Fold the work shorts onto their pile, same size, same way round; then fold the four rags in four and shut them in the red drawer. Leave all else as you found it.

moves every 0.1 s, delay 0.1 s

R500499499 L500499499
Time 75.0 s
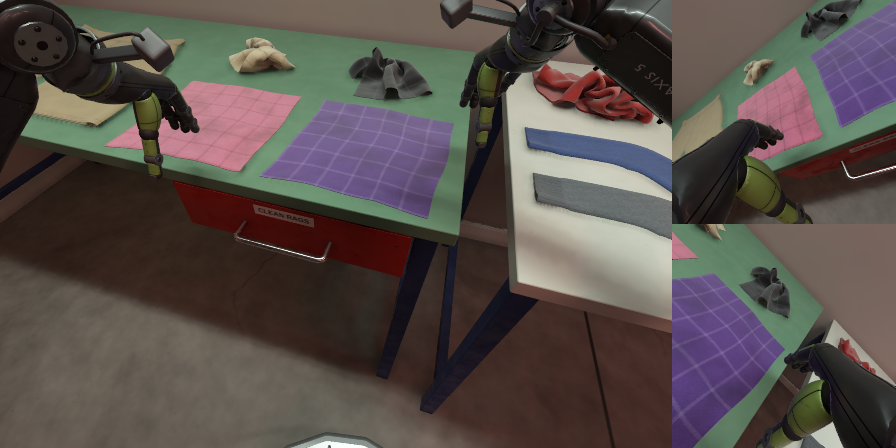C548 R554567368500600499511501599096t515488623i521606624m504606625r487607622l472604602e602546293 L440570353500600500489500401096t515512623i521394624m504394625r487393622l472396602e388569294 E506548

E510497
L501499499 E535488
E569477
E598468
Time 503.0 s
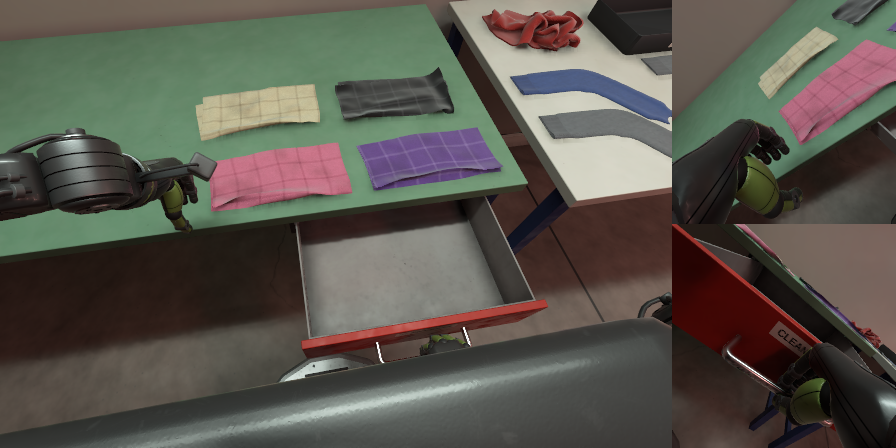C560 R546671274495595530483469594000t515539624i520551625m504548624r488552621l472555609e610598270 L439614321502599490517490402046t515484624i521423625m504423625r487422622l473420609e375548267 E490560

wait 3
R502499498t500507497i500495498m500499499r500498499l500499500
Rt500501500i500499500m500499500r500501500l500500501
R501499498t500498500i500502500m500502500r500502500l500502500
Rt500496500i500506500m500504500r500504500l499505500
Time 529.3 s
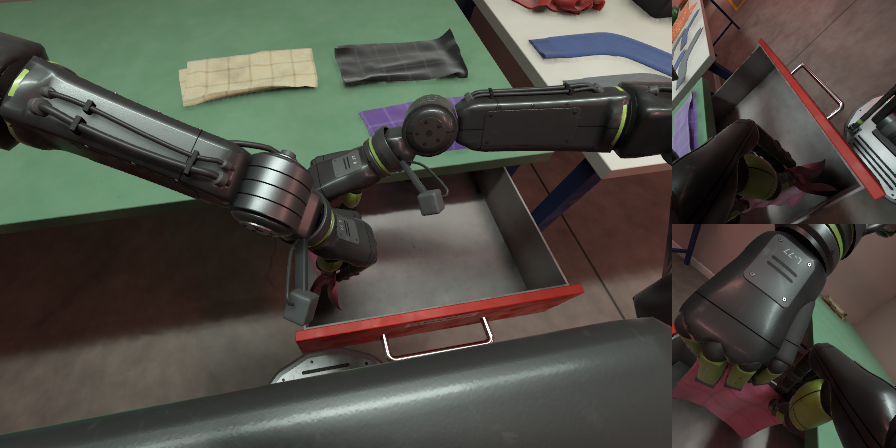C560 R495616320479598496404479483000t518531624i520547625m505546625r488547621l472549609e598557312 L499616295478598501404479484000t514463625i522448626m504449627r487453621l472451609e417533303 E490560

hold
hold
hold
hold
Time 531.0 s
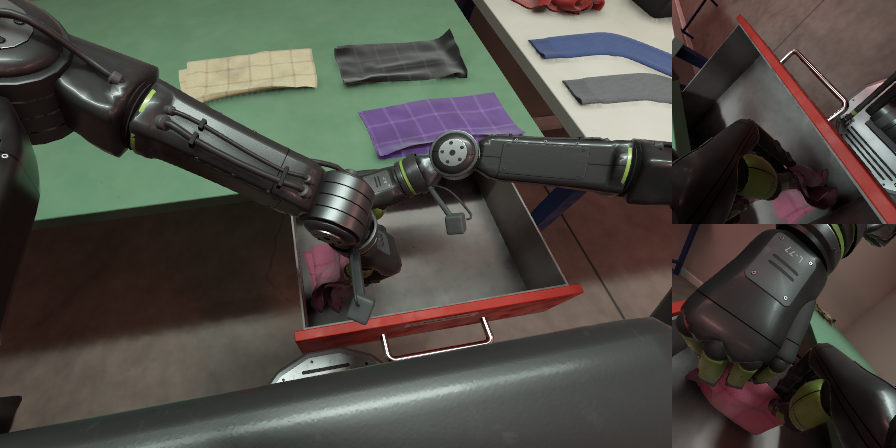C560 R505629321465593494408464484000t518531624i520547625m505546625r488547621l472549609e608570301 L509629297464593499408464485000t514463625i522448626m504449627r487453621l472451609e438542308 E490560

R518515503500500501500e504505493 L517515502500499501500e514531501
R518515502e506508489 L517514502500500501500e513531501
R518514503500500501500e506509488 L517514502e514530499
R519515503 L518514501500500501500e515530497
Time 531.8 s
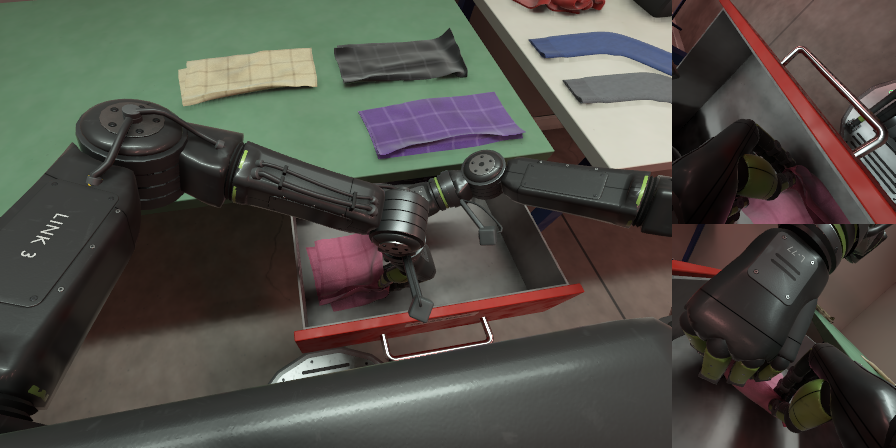C560 R520642324461592494409461484000t518532624i520547625m505546625r488547621l472549609e612575293 L524641299461592498409461485000t514463625i522448626m504449627r487453621l472451609e449565307 E490560

R514510502 L514511501500500501500e515521492
R510507501500500501500 L510507500500500501500e511516493
R505503500
R501500500 L501500499
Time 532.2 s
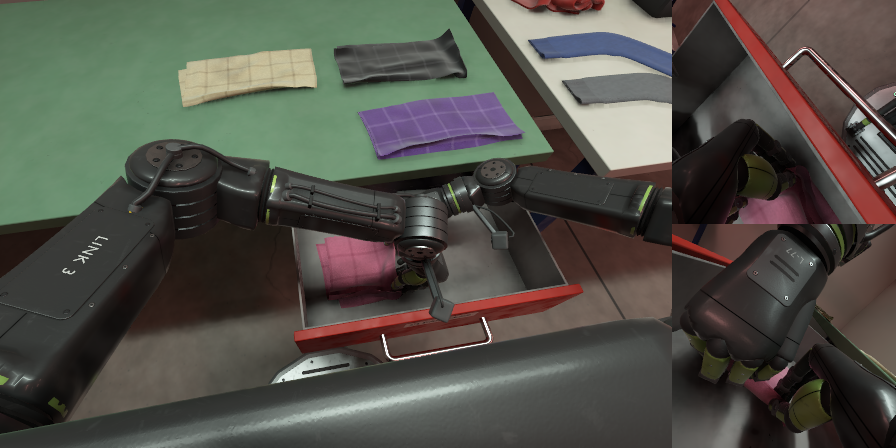C560 R527647325459591493410459485000t518532624i520547625m505546625r488547621l472549609e613577290 L531647301459591498410459485000t514463625i522448626m504449627r487452621l472451609e455574304 E490560

hold
hold
R499499500500500497500 L499499498501500498500m501507496
R500499500501500495500t498508497i501499499m499504499r499507501l498506501 L500499498501500495500t502488496i499504498m500500498r500494501l499494501e491510498
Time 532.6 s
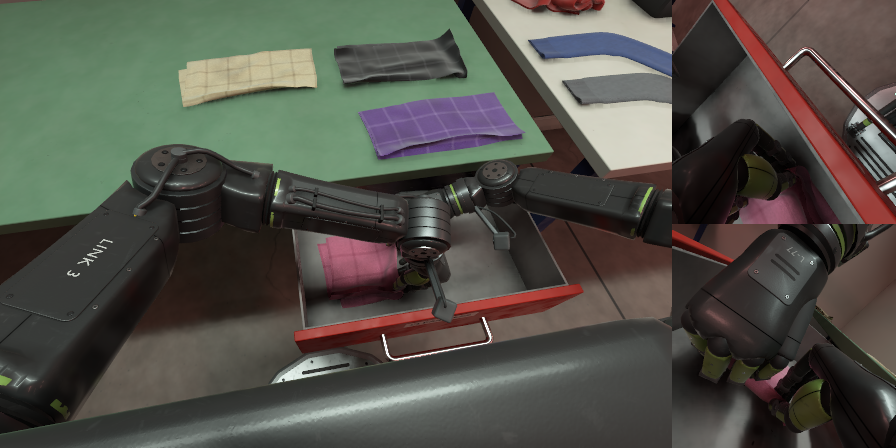C560 R527647325461592493410460485000t518532624i520547625m505546625r488547621l472549609e613577291 L532647301460591498410460485000t514463625i522448626m504449627r487452622l472451609e455574304 E490560

R500499500502500493500t498496500i501515502m499521503r499517502l498516501 L500500499501500493500t502505499i499489500m500490500r499484501l498485502e486518495
R501499500502500491500t497487501i501526501m499529503r499528502l499524501 L501500499501500491500t501518499i499479499m500480500r499478501l499476500e484523492
R503499500501500490500t498484501i500525500m500521501r500520500l501521499 L502500500502500490500t501522500i499480500m500476500r500479500l501481499e485523491
R504499499501500490500t499489501m501510498r501510498l501511499 L503501501502500490500t500517500i500485499m500485499r501487499e486523489
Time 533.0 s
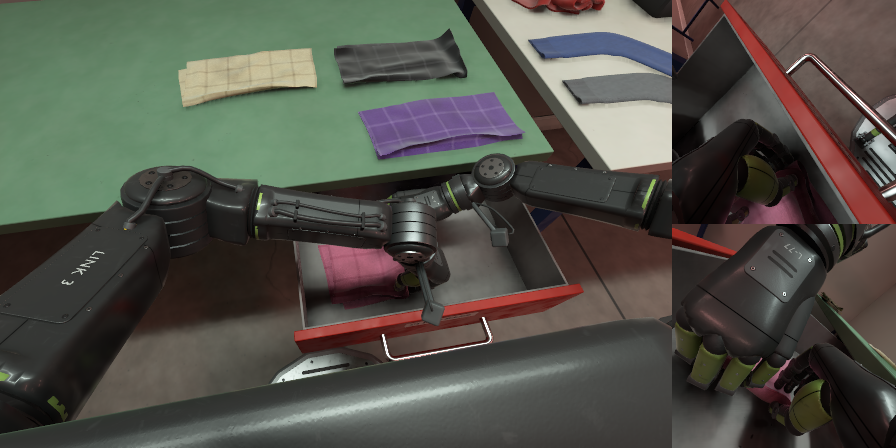C560 R529648326472596495405472484033t515522624i521569626m503571628r487572623l471571610e613573292 L533647301472596500405472484030t515476624i521430626m504431627r486431623l471429610e448583301 E490560

R505499500502500490500m501504498r501504498l501507499 L505501500502500490500t500506500r501493499l502493499e488523488
R505499500502500490500t500499500i500502500m500503499 L505501500502500491500i500498499e490524486
R506500500502500490500 L506501500502500491500e492524485
R508499501502500491500 L508500501502500490500e494523484
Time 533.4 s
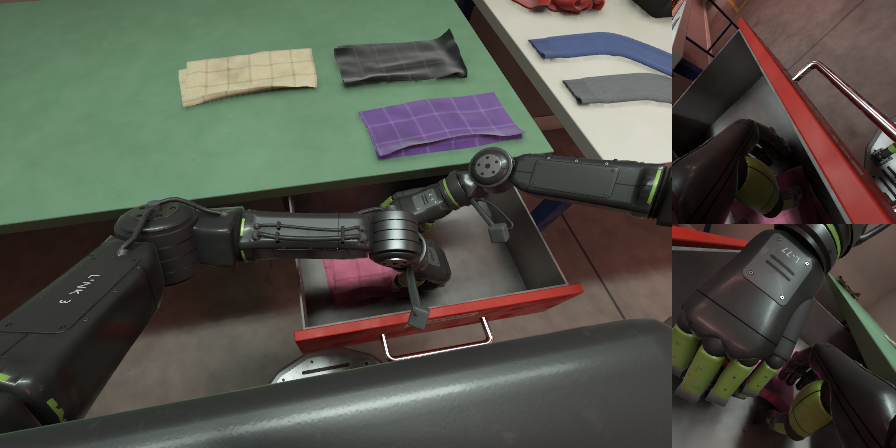C560 R532648326485599498403485483042t515518625i521575625m504575626r488575621l472578610e613570294 L536648301484599502403484484043t515482624i521424625m504425626r487425622l473423609e444591296 E490560

R510499501502500491500 L509501501502500490500e495521484
R510499501502500490500 L510501501502500491500e497515487
R508499501501500492500 L508500501502500492500
R506500500501500494500 L506499501501500494500
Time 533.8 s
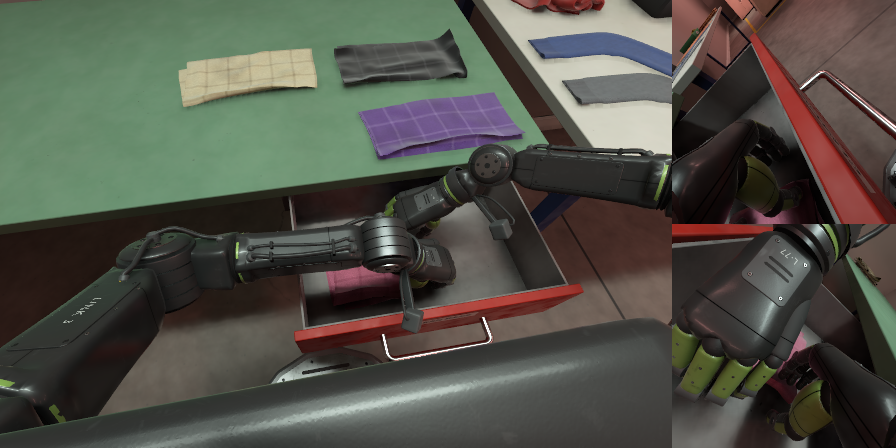C560 R537649327500600500401500483042t515518624i521575625m504575626r488575621l472578609e613566296 L541648302500600505401500483043t515482624i521425625m504425626r487425622l473423609e442600289 E490560

L503500500501500497500
hold
hold
hold
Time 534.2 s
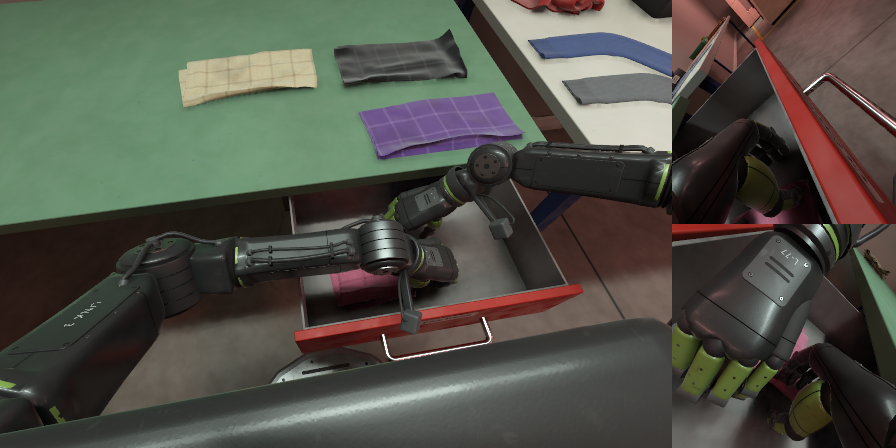C560 R538649327503600501401503483042t515518624i521575625m504575626r488575621l472578609e613566296 L543649302502600506401503483043t515482624i521425625m504425626r487425622l473423609e442601289 E490560

hold
R501491499 L501491499
R503482499 L503482500
R504472500 L505472500
R504465500 L504465499
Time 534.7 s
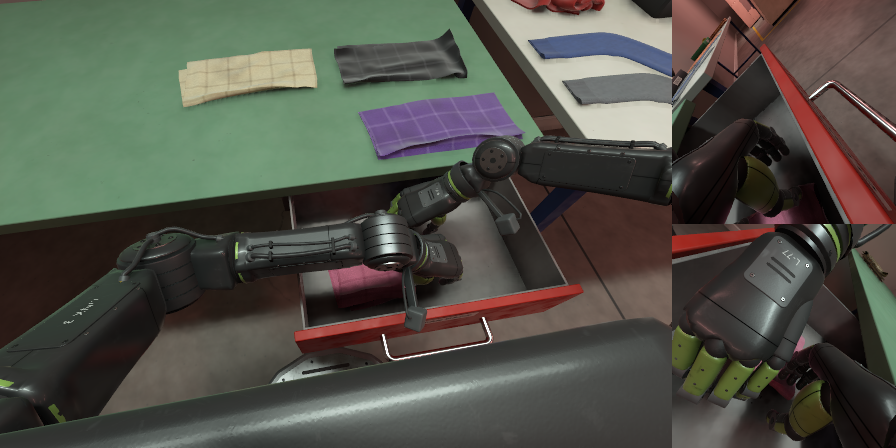C560 R539644327503600501401503483042t515518624i521575625m504575626r488575621l472578609e614564295 L543644303502600506401503483043t515482624i521425625m504425626r487425622l473423609e443600290 E490560

R502462500 L502461499e505481515
R500462500499500501500 L500461498499500501500e503472520
R499462500 L499461499e503467521
R497461500500500501500 L499461498500500501500e503464520
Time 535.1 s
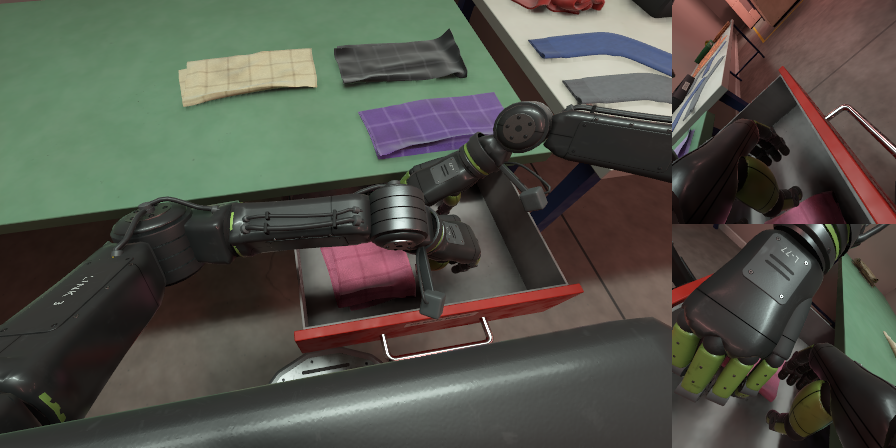C560 R540626328502600501401502483042t515518624i521575625m504575626r488575621l472578609e618557291 L544625303501600505401502483043t515482624i521425625m504425626r487425622l473423609e444588299 E490560

R496461499500500501500 L497462497500500501500e502463518
R495463499 L496463496500500501500e501461516
R495470499499500501500 L496469497e501463513
R495478500 L496477498500500501500e498468510
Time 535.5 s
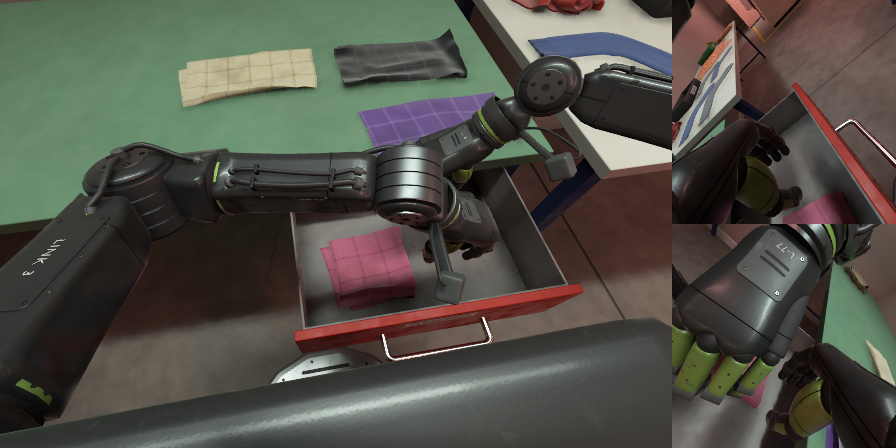C560 R538612328500600501401501483042t515518624i521575625m504575626r488575621l472578609e619554290 L543612302500600506401501483043t515482624i521425625m504425626r487425622l473423609e444575304 E490560

R497488499 L497488498e500482505
hold
hold
hold
R498492503500501500500 L491491501499499500500
